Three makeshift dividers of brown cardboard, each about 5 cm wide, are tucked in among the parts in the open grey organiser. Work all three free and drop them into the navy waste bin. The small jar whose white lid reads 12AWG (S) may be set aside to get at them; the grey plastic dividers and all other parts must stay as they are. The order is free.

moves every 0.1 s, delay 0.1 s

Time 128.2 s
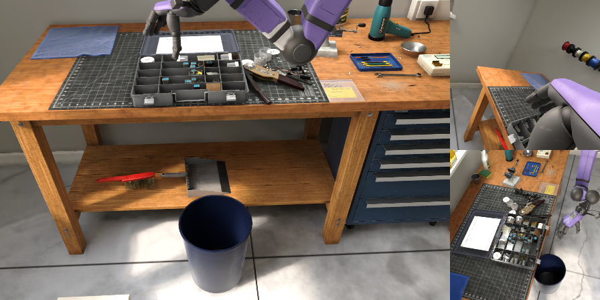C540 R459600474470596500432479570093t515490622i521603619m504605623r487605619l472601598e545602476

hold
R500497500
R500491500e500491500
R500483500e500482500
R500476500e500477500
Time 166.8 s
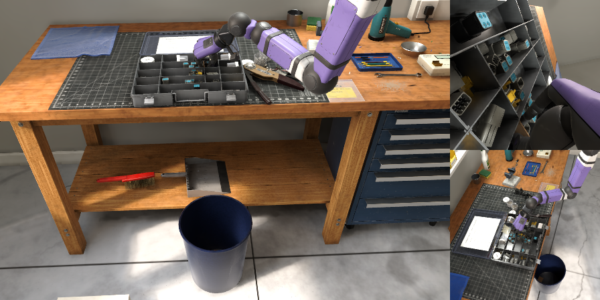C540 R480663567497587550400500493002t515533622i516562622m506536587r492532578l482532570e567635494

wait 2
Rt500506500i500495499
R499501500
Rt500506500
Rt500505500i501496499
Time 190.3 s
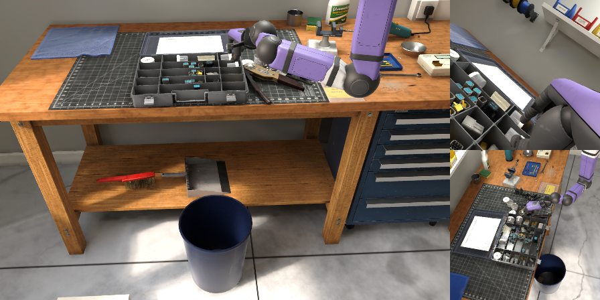C540 R504646555484592536471461588006t515530622i515565623m506536587r492532578l482532570e585625475

R501501514500505497500
hold
hold
hold
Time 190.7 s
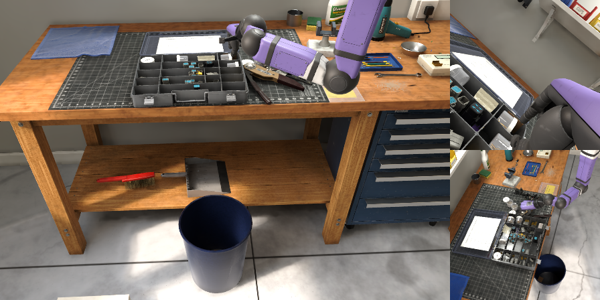C540 R504646563491593536478463590006t515530622i515565623m506536587r492532578l482532570e576625478

hold
hold
R502503512500502500500
R503505526500505500500
R504506538500506500500
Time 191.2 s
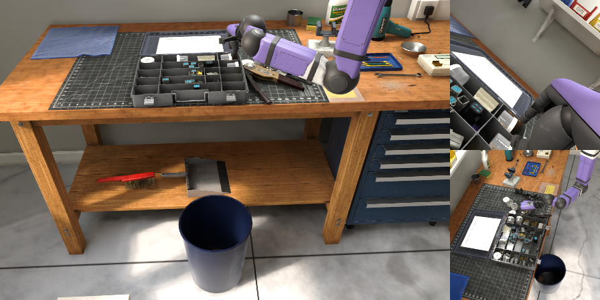C540 R505646564491593536478463590006t515530622i515565623m506536587r492532578l482532570e576625478

R504506542500507500500
R506507544500507500500
R505507544501507500500
R505510538501506500500
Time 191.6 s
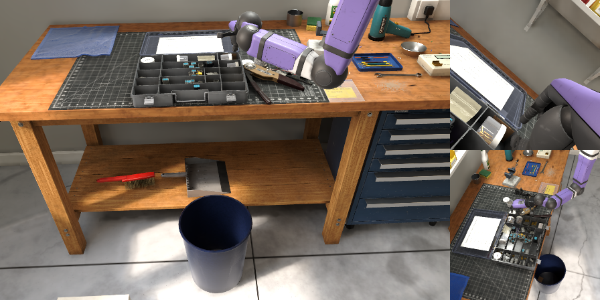C540 R507649583495593537488463592006t515530622i515565623m506536587r492532578l482532570e567623486

R504513529501505500500
R503517517500503500500
R501519507
R500519502
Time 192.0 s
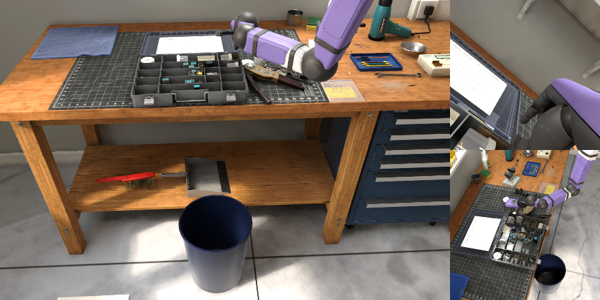C540 R509654594498593537494463593006t515530622i515565623m506536587r492532578l482532570e564622490

R500519500
R500516500
R500513499
R500507500
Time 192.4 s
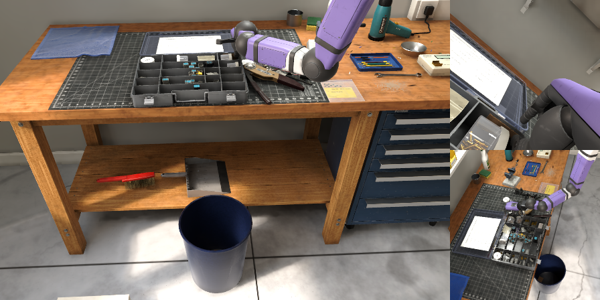C540 R509662594498593537494463593006t515530622i515565623m506536587r492532578l482532570e565623490

R500503500
hold
hold
hold
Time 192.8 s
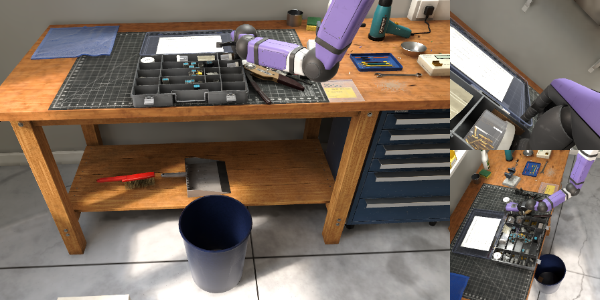C540 R509664594498593537494463592006t515530622i515565623m506536587r492532578l482532570e565623490

hold
Rt500506500i501495499
hold
Rt500506500i501497500
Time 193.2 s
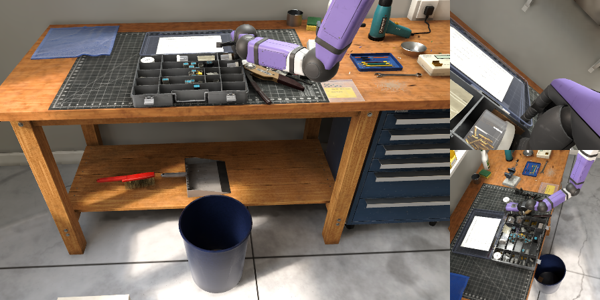C540 R509664594498593537494463593001t515533623i516562622m506536587r492532578l482532570e565623490

Rt500502499i499503501
Rt501504498i499500500m500499497r500499497l501500498
Rt500504498i500499500m500498496r500499496l501499497
Rt500507498i500496499m500498496r500499496l501499496
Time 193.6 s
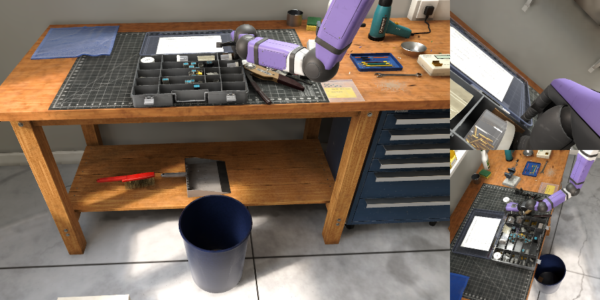C540 R509664594498593537494463593001t515534622i515564622m506536585r492531577l482532569e565623490

Rm500498496r500499496l501499497
Rm500499496r500499496l501500497
Rr500499496
Ri500497500
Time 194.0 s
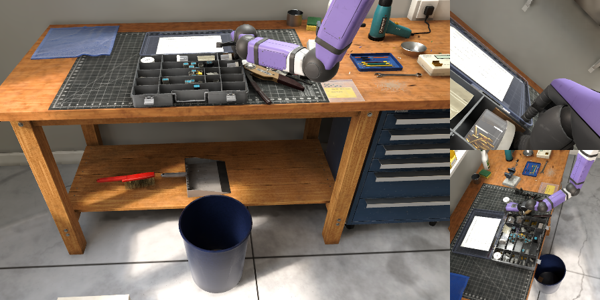C540 R509664594498593537494463593000t515535622i516563622m506534580r492530572l483531564e565623490

R500498501m500500499
R500496501
R500495501
R500494501
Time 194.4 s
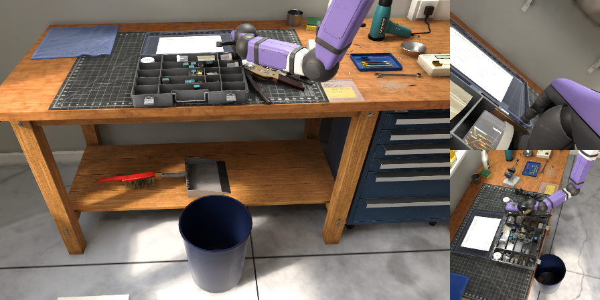C540 R509663594498593537494463593000t515535622i516563622m506534579r492530571l483531564e565623490

R499494501
R499494501t501505499
Ri500499500
hold
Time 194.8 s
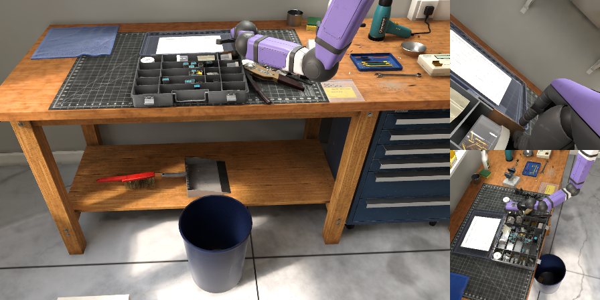C540 R509661594498593537494463593000t515536622i516560622m506534579r492530571l483531564e565623490

Rm500500499
hold
hold
hold
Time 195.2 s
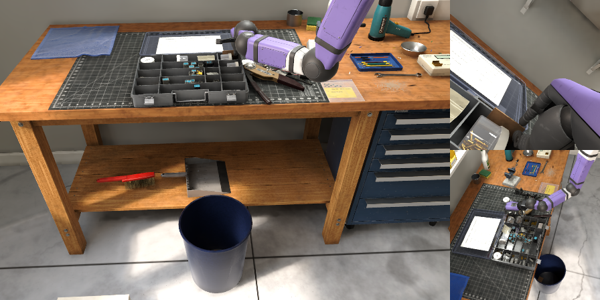C540 R509661594498593537494463593000t515537622i516560622m506534578r492530571l483531564e565623490

hold
hold
hold
hold
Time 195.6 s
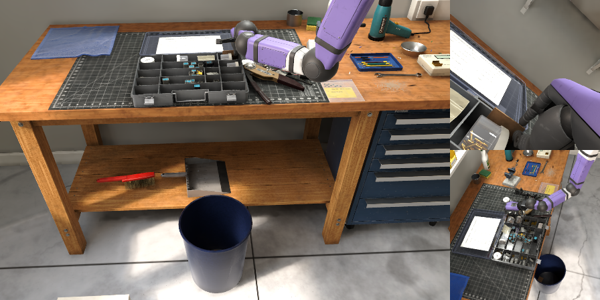C540 R509661594498593537494463593000t515537622i516560622m506534578r492530571l483531564e565623490

hold
R500499500t500506498i500498500
R501498500t501510496i501493498m501499498r500500497l501500498
Rt501511495i501492498m501499496r500499496l501500497
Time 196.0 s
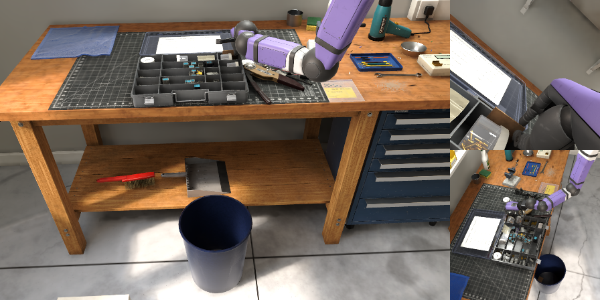C540 R509661594498593537494463593000t515538622i516560622m506534578r492530571l483531564e565623490

R501498501t501513496i501491498m500499496r500499496l501500496
R500497501m500499496r500499496l501500497
R500496501i501493498m500499496r500500496l501500497
R500492501t501513496i502491497m500500496
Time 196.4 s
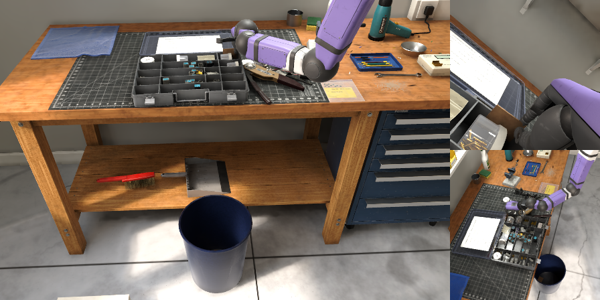C540 R509660594498593537494463593000t515542621i517555621m507533573r492529566l483531559e565623490

R500487500m500500497r499500497
R499481499r499500497l500500499
R499476498
R500476499
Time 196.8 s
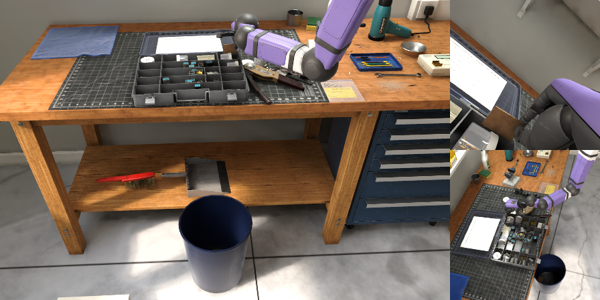C540 R509652594497593537494462592000t515544621i518555621m507533571r492529564l483531557e564622490

R501480499
R501488499
hold
hold
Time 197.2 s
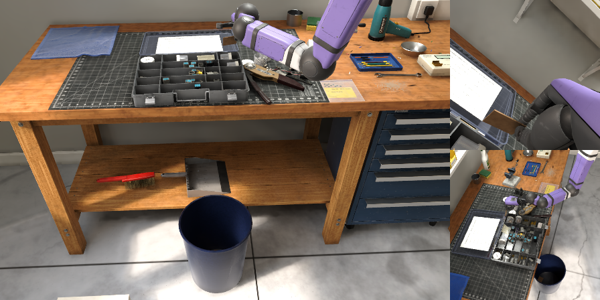C540 R509647593498593537494462592000t515544621i518555621m507533571r492529564l482531557e563622491

hold
R500500487500496501500
R500499473501492503500
R501501457502488504500
R500499450503485505500
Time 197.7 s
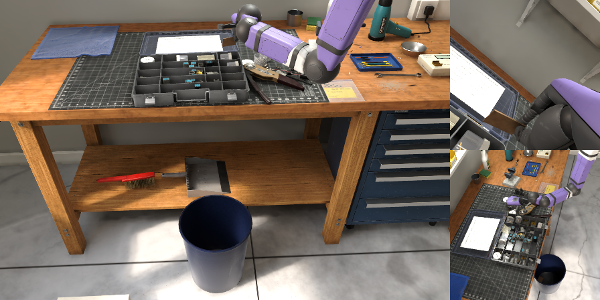C540 R509647588494592538490462592000t515544621i518555621m507533571r492529564l482531557e567623487

R500499444502483505500
R501499443502482506500
R500499444502482506500t503511495
R500500444502483506500
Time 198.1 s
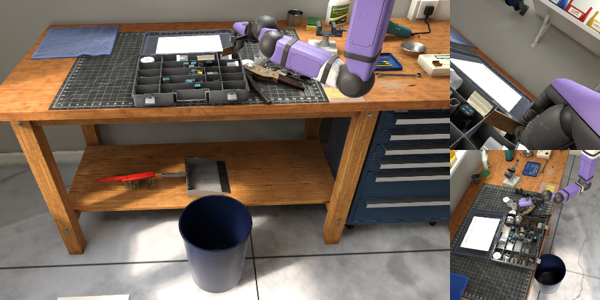C540 R508646563477590537470457585000t515544621i518555621m507533571r492529564l482531557e594624469

R499500444502483506500
R499500444503482506500
R500500444503482506500
R499499444502483506500
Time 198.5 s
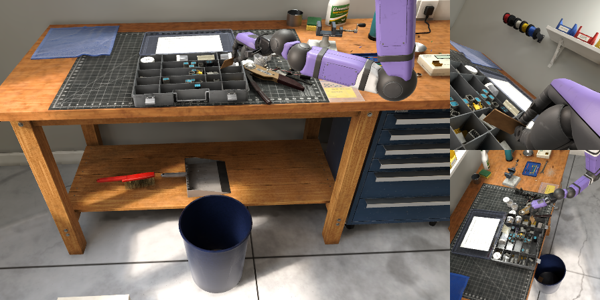C540 R507646540461586533454451574000t516544621i518555621m507533571r492529564l482531557e614618461

R499499444502483506500
R499500446502483506500
R499502451502484505500
R498502458501486504500
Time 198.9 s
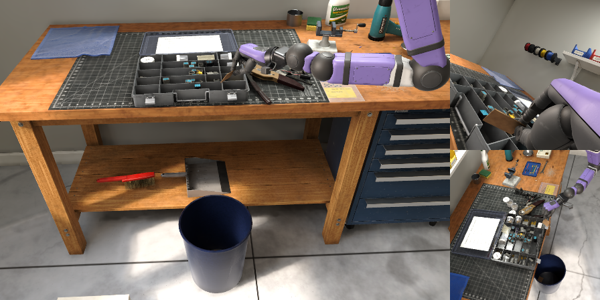C540 R507645517448581525442444559000t516544621i518555621m507533571r492529564l482531557e631611468

R498504462501488503500
R498508464501489502500
R498512467501489501500
R496516467501489500500
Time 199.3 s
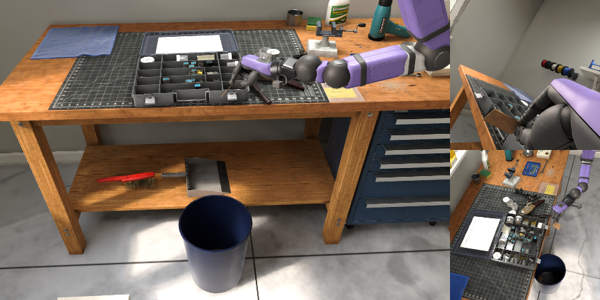C540 R506647503442579518436441549000t516544621i518555621m507533571r492529564l482531557e634609484

R495526466500489498500
R493537468500490496500
R492547475500492493500
R491552484499494492500
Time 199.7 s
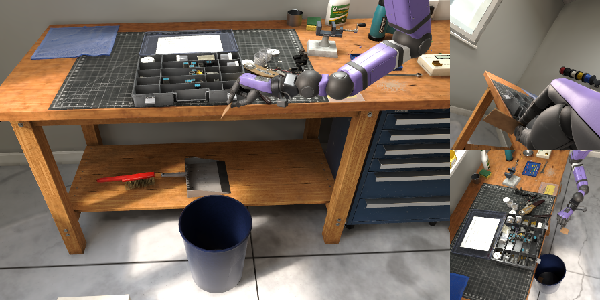C540 R504660488442581509426443537000t516544621i518555621m507533571r492529564l482531557e625612500

R492554491499497490500
R492554496499498490500
R491554499499498489500
R492555500499499489500
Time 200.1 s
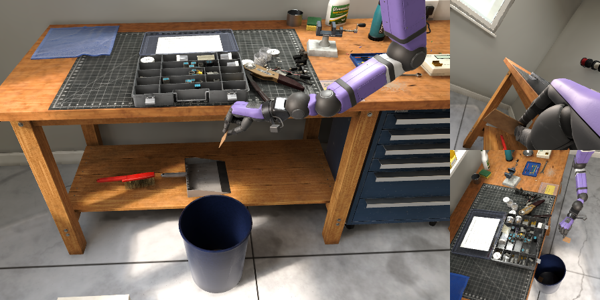C540 R500683485453588505418454534000t516544621i518555621m507533571r492529564l482531557e619617486

R491555501499499489500
R491554501499499490500
R492554502499500490500
R493555505499501489500
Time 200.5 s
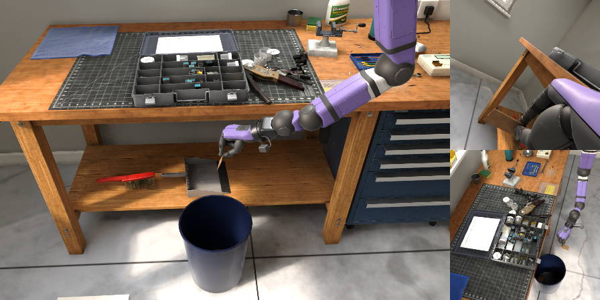C540 R498703485465594504412466534000t516544621i518555621m507533571r492529564l482531557e610621480

R493554510499503489500t503511495i500492497
R494552516498505489500
R495549522498506490500
R496546525499507491500
